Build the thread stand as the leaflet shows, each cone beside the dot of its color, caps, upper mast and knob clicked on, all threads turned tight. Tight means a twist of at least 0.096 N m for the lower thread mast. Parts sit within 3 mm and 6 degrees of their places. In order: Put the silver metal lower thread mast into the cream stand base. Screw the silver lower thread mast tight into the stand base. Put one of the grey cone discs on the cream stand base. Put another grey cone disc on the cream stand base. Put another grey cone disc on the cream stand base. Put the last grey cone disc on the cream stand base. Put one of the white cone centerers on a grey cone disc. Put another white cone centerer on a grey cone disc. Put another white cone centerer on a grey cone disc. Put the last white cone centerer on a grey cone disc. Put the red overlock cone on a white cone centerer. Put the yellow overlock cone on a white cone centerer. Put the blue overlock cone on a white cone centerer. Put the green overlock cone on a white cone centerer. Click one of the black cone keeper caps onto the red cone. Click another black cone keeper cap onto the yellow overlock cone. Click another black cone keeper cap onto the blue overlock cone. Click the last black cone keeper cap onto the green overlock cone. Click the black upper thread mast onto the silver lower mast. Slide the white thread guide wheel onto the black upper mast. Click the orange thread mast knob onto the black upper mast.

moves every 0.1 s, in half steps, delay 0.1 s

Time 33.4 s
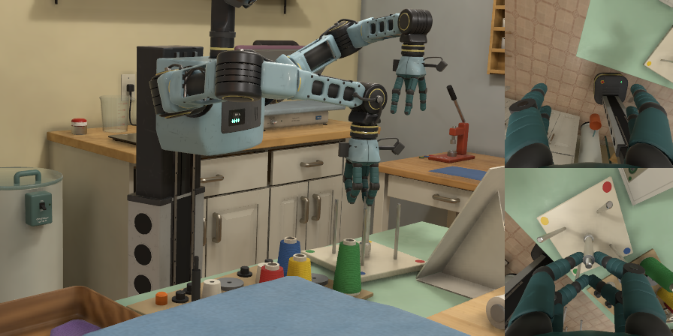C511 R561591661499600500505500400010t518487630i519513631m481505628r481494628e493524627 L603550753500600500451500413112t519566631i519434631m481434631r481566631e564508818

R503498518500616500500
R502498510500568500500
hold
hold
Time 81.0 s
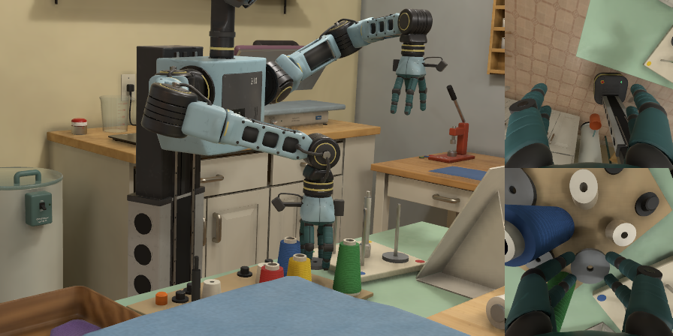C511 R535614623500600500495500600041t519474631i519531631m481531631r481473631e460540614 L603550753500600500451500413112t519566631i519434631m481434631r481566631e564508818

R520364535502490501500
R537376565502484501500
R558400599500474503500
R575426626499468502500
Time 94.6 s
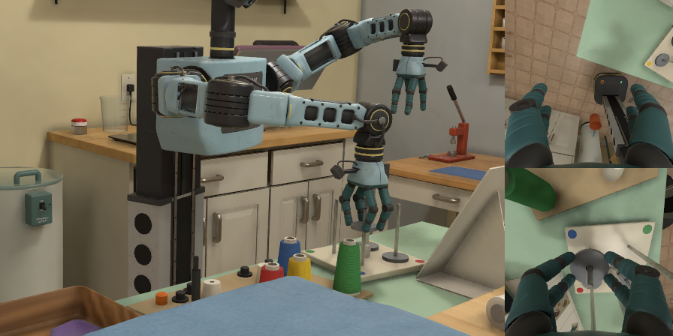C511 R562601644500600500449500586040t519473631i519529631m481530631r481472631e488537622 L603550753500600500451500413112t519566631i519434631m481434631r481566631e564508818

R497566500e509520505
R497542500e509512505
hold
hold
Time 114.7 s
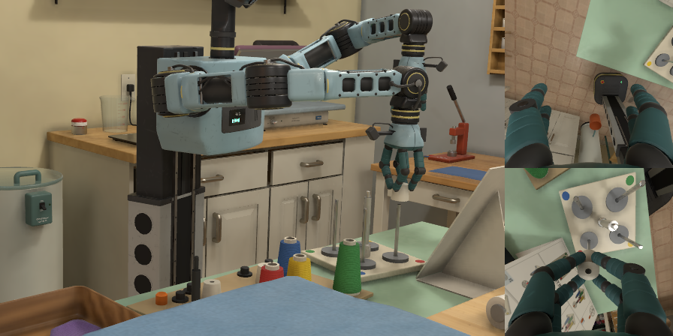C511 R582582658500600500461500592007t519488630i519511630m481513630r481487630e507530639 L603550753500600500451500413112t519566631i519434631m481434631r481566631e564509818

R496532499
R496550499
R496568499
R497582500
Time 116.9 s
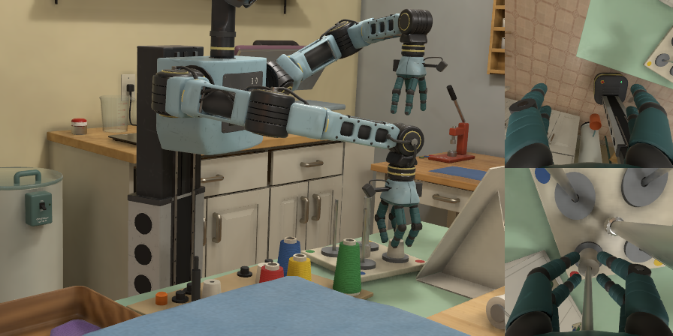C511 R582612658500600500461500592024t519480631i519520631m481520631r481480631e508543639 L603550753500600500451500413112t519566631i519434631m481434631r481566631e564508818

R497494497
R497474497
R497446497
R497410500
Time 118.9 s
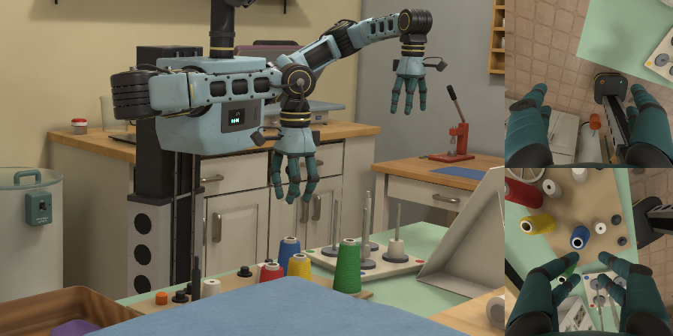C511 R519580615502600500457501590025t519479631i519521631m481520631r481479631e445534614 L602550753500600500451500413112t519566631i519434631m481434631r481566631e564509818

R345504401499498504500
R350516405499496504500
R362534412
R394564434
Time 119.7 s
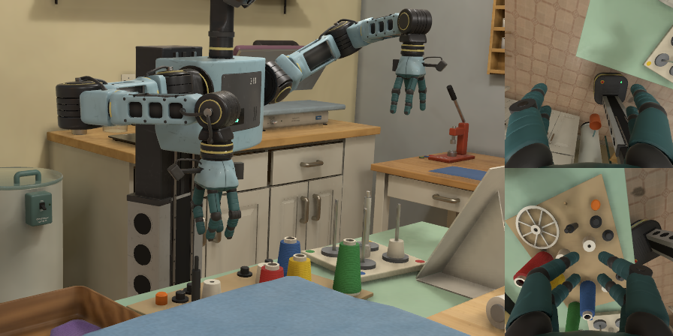C511 R485595592500600501455500589025t519479631i519521631m481521631r481479631e416541625 L602550753500600500451500413112t519566631i519434631m481434631r481566631e564508818

R496590502
R496560502
hold
R497512503
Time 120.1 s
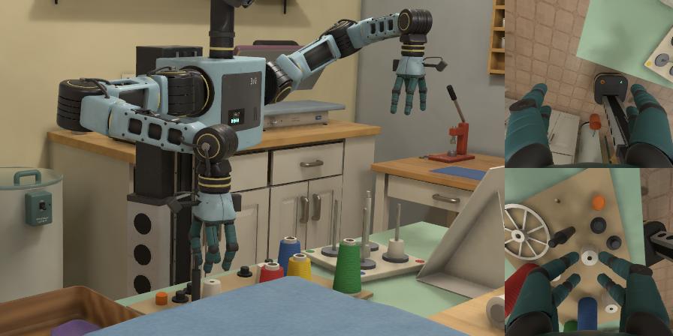C511 R484608592500600500455500589025t519479631i519521631m481521631r481479631e416541625 L602550753500600500451500413112t519566631i519434631m481434631r481566631e564508818

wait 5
R500498503
hold
hold
hold
R500516503
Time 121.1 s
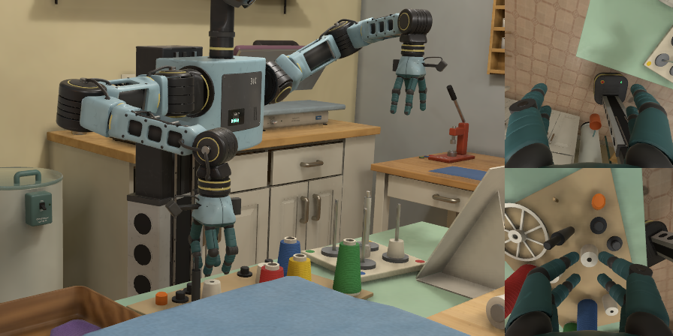C511 R485609592500600500455500589025t519479631i519521631m481521631r481479631e416541625 L602550753500600500451500413112t519566631i519434631m481434631r481566631e564508818

R500534503
R499548502
R499548502
R497536503
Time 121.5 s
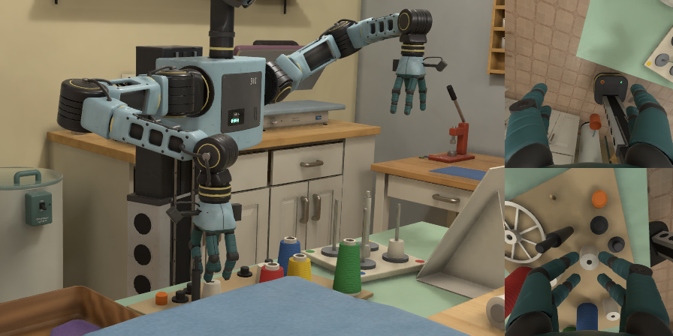C511 R485613592500600500455500589025t519479631i519521631m481521631r481479631e417541625 L602550753500600500451500413112t519566631i519434631m481434631r481566631e564508818

hold
hold
hold
hold
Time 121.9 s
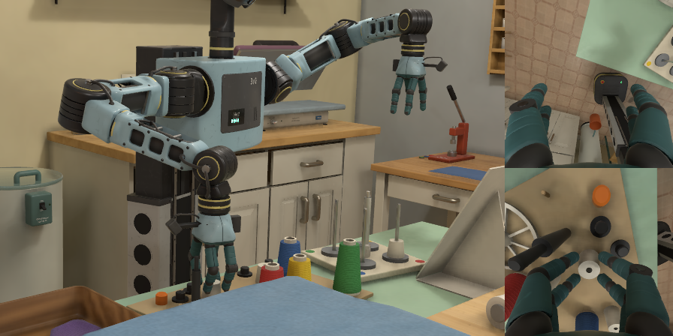C511 R485618592500600500455500589025t519479631i519521631m481521631r481479631e418541624 L602550753500600500451500413112t519566631i519434631m481434631r481566631e564508818

Rt500505500i500495500m500496500r500505500
hold
Rt500506500i500495500m500496500r500505500
Rt500505500i500495500m500496500r500505500
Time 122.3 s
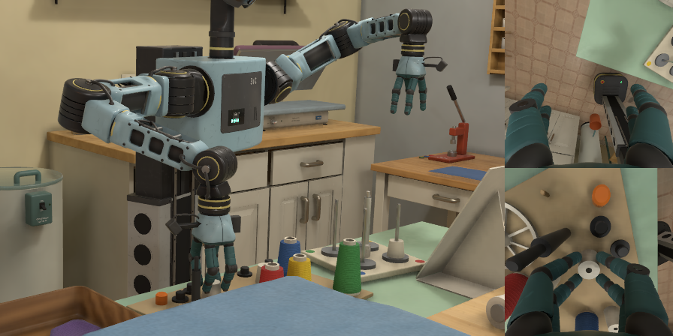C511 R485618592500600500455500589019t519483631i519518631m481518631r481482631e418541624 L602550753500600500451500413112t519566631i519434631m481434631r481566631e564508818

Rt500503500m500496500
Rt500503499i500495499m500496499r500505499
Rt500505498i500492497m500493498r500508497
Rr500507497
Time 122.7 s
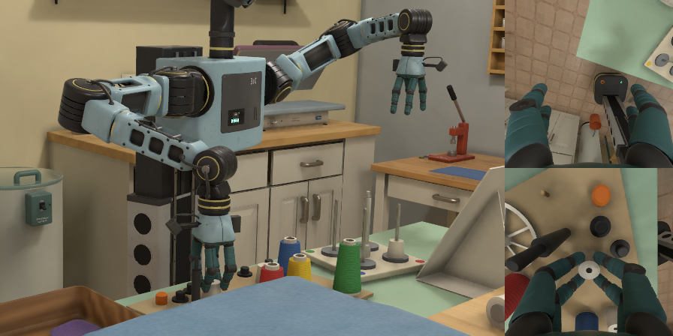C511 R485618592500600500455500589010t519488631i519513631m481514631r481487631e418541624 L602550753500600500451500413112t519566631i519434631m481434631r481566631e564508818

R499494502m500494498r500507498
R499474502r500505498e496504505
R499448502i500496499m500496499e491506508
R499412502m500497499r500504499e487506510
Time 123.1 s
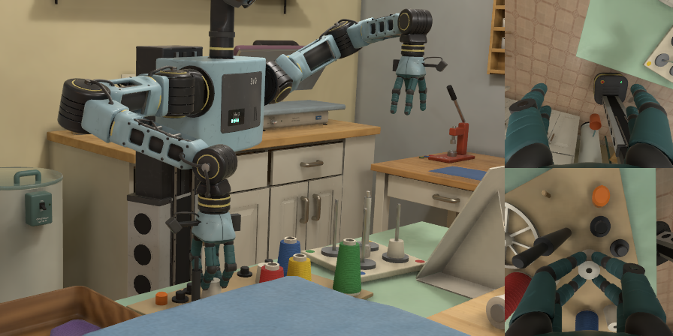C511 R485616592500600500455500589006t519489630i519511630m481512630r481488630e418541624 L603550753500600500451500413112t519566631i519434631m481434631r481566631e564508818

R502384504t500502500i500497499r500503499
R514370517t500501500m500498499
R531368534i500497499r500502499
R559388563502498501500t500501500i500498500m500499500
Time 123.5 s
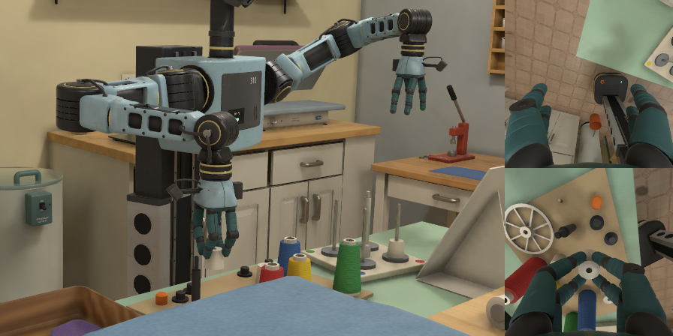C511 R486599593500600499455501589007t519489631i519512631m481512630r481488631e416541626 L602550753500600500451500413112t519566631i519434631m481434631r481566631e564508818

R584412587i500499500r500501500
R604442609502496501500t499500500m501500500
R617464622i500499499
R623478630501496498500r500501500
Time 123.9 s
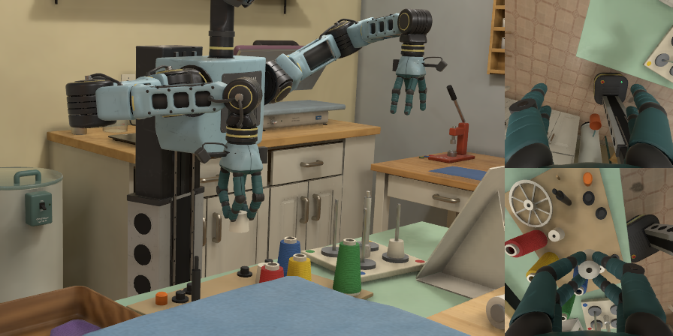C511 R498586606500600500454500589008t519489631i519512631m481513631r481488631e422539622 L602550753500600500451500413112t519566631i519434631m481434631r481566631e565508818

R626484633
R626486635501496498500r500500499e638472467
R626488635i500499500m500501500e650468477
R626488635i500500501e660466491
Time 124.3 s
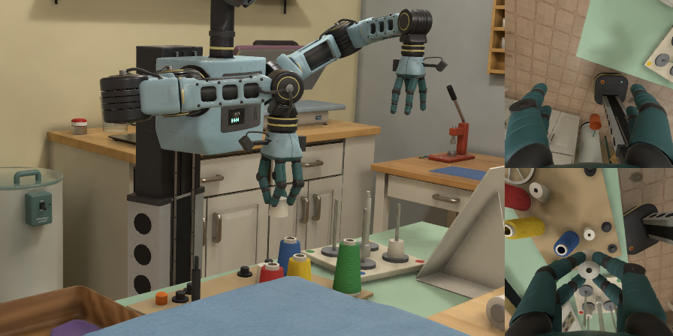C511 R518583626500600499452500588008t518489631i519512631m481513631r481487631e440536615 L603550753500600500451500413112t519566631i519434631m481434631r481566631e564508818

R626488635501498498500e667466507
R628488634501496498500i500499500m500499500e665468521
R626488635
R626490635503496497500r500500501
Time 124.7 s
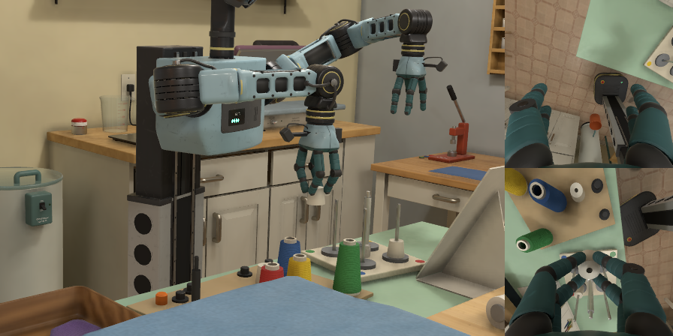C511 R535581643499600499451500587008t518489631i519513632m481514631r481487630e465530615 L603550753500600500451500413112t519566631i519434631m481434631r481566631e564508818

R626490635i500499499
R623490633503496497500e649488584
R616490626e634488592
R594500603
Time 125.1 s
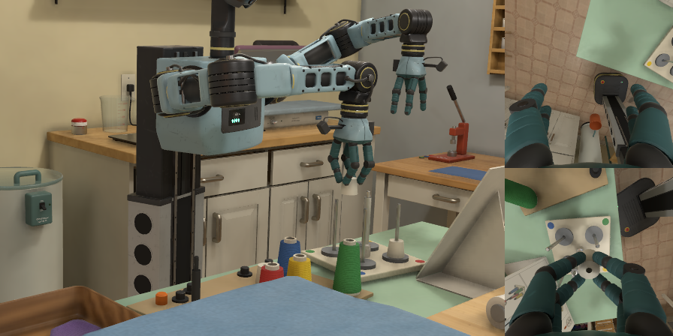C511 R557580666499600500449499586008t518489631i519513631m481514631r481487631e490527624 L603550753500600500451500413112t519566631i519434631m481434631r481566631e564508818

R567512575
R538514545m500500499
hold
hold
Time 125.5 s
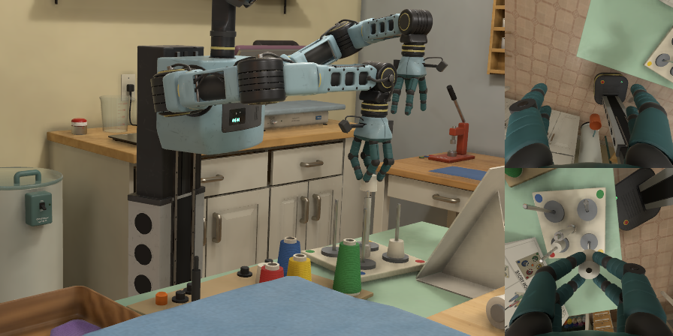C511 R568581677499600500449499586008t518489631i519513631m481514631r481487631e504527635 L603550753500600500451500413112t519566631i519434631m481434631r481566631e564508818

hold
Rm500499500r500501499
Rr500502499
R497500500m500498500
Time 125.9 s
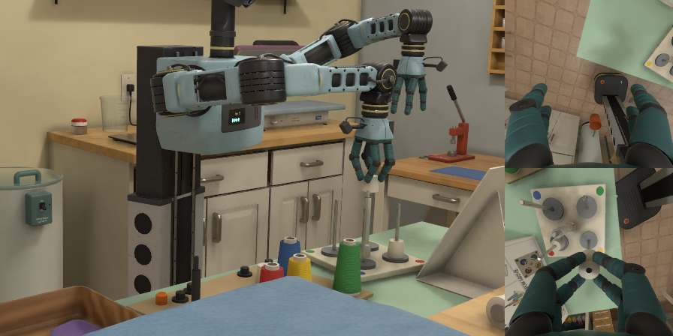C511 R569581678500600500449500586008t518489631i519513631m481514630r481487631e504527636 L603550753500600500451500413112t519566631i519434631m481434631r481566631e564508818

Rt500501500i500498500
hold
R494500498m500499500
hold
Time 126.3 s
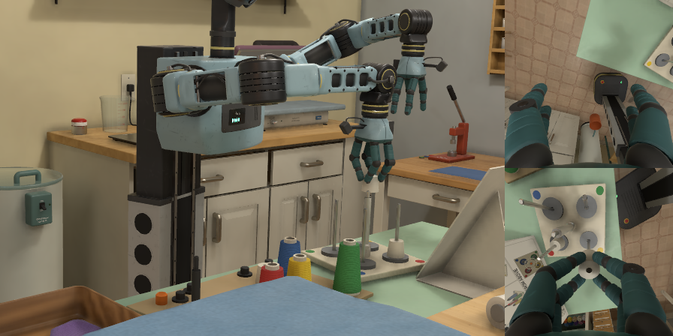C511 R569581678500600500449500586008t518489631i519512631m481514631r481487631e504527636 L603550753500600500451500413112t519566631i519434631m481434631r481566631e564508818

Rt500500499i500499499r500501500
R497500497
hold
hold
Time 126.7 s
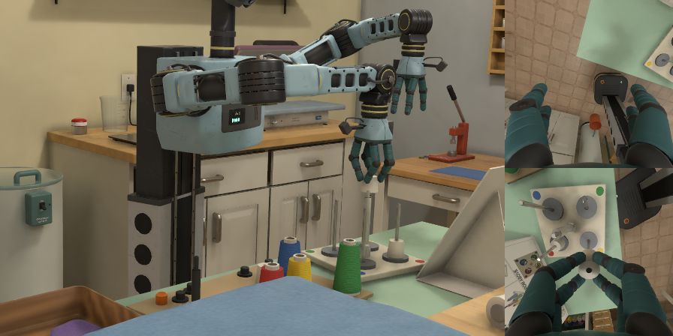C511 R569581678500600500449500586008t519488631i519512631m481514631r481487631e504527635 L603550753500600500451500413112t519566631i519434631m481434631r481566631e564508818

Rt500503499i500496498m500495498r500505498
R497504500t500504499i500494498m500493498r500507497
R497512500i500493498r500507497
R497528500i500494498
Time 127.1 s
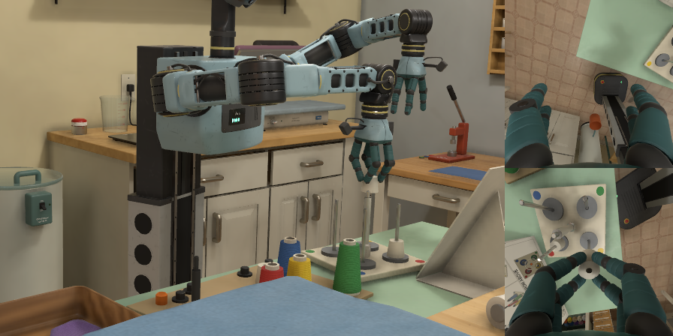C511 R569582677500600500449500586006t519490630i519511630m481512630r481488631e504527635 L603550753500600500451500413112t519566631i519434631m481434631r481566631e564508818

R497546500i500496498m500496498r500505498
R497568500t500501500i500498499m500498499r500503499
R497586500i500499500m500499499r500502499
R496598499i500499500r500502500e504538501
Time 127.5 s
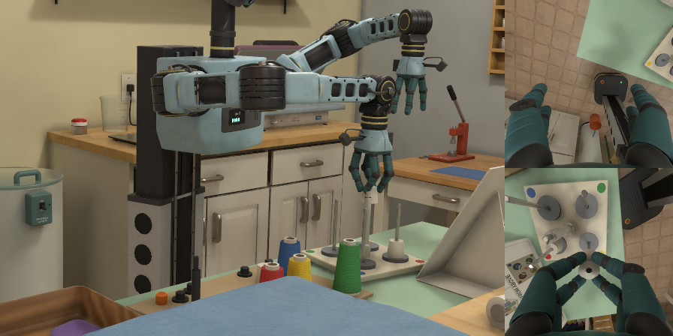C511 R569589678500600500449500586006t519489631i519511630m481512630r481488630e505530635 L603550753500600500451500413112t519566631i519434631m481434631r481566631e564508818

R496606499t499500500m500499500r500501500
R496600499i500499500
R497588500m500499500r500501500
R497566500i500501500m500500499
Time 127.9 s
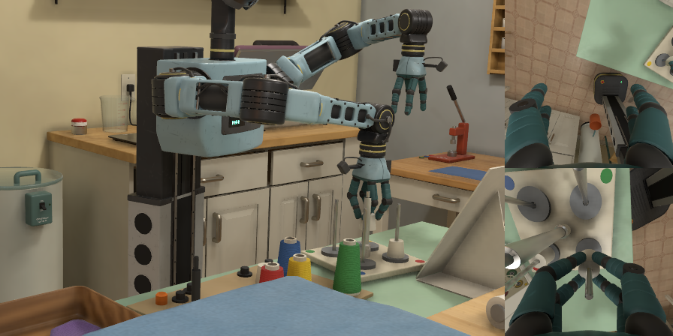C511 R569605678500600500449500586007t518489631i519512631m481513631r481488631e505537636 L603550753500600500451500413112t519566631i519434631m481434631r481566631e564509818

Rm500501500
hold
R497504500r500500499
hold
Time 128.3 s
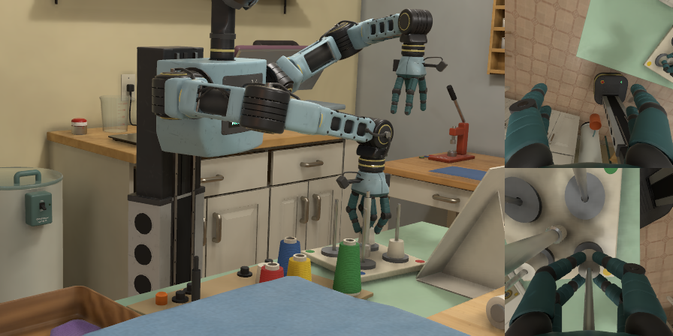C511 R569612678500600500449500586008t518489631i519513631m481514631r481488631e506541636 L603550753500600500451500413112t519566631i519434631m481434631r481566631e564509818

Ri500499500m500499500
Rt500501500i500498500m500498500r500502500
Ri500499500m500499500r500501500
Rt500500499i500501500m500501500r500501500
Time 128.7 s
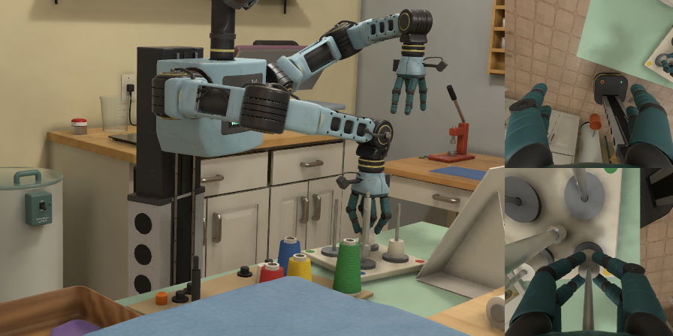C511 R569612678500600500449500586007t518489631i519512631m481513631r481487631e506541636 L603550753500600500451500413112t519566631i519434631m481434631r481566631e564509818

Rt500498500i500503500m500503500r500498500
Rt500495500i500505500m500505500r500495500
Rt500491500i500508500m500508500r500492500
Rt500492500i500506500m500505500r500492500
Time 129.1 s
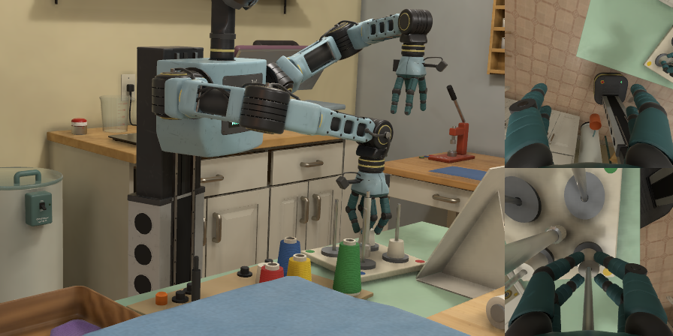C511 R569612678500600500449500586014t519485631i519516631m481517631r481484631e506541636 L603550753500600500451500413112t519566631i519434631m481434631r481566631e564509818

Rr500496500
R497500497t500499500r500499500
R497486497
R497464497
R497430500
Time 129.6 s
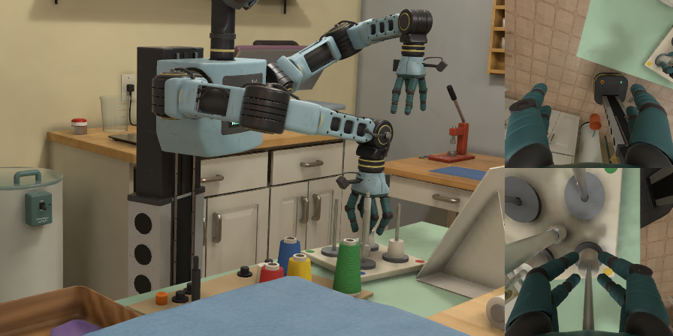C511 R569612678500600500449500586025t519479631i519520631m481521631r481479631e506541636 L603550753500600500451500413112t519566631i519434631m481434631r481566631e564509818

R497398500
R494376498
R489364491500504500500e487438494
R471372473500514500500
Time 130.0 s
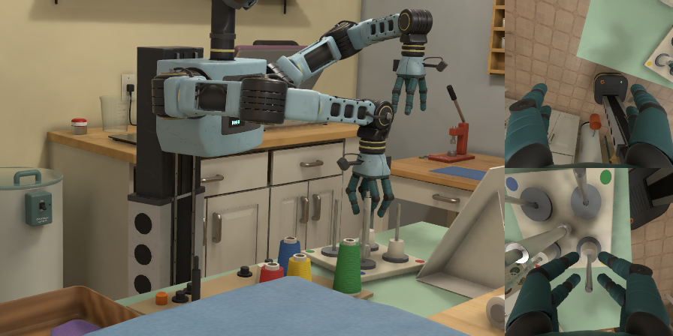C511 R569599677500600500449500586025t519479631i519521631m481521631r481479631e505536635 L603550753500600500451500413112t519566631i519434631m481434631r481566631e564509818

R441394445500528500500
R412430418499542502500
R391468397499552502500e385490422
R378500384500560503500e367502422
